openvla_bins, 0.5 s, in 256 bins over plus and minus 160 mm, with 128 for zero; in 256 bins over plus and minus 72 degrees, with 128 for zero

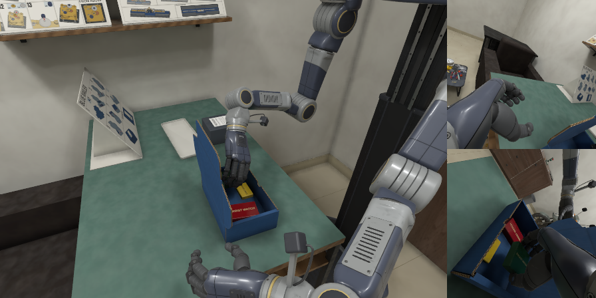R 23 85 765, -36 83 42, 33 54 -78, 52, tips 15 13 124, 21 80 125, 4 81 125, -13 76 122, -27 76 109. L -19 203 488, -29 -13 95, 95 -20 26, 48, tips 15 -15 124, 21 -78 126, 4 -78 125, -13 -79 121, -28 -81 109. Base. Camera 1387, -2 -82 -57

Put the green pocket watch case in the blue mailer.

121 164 148 128 128 128 99 128 131 127 128 127 128 128 127 128 128 128 128 128 128 128 128 128 128 128 128 128 128 128 128 128 128 128 128 128 128 128 128 128 128 128 128 128 128 128 128
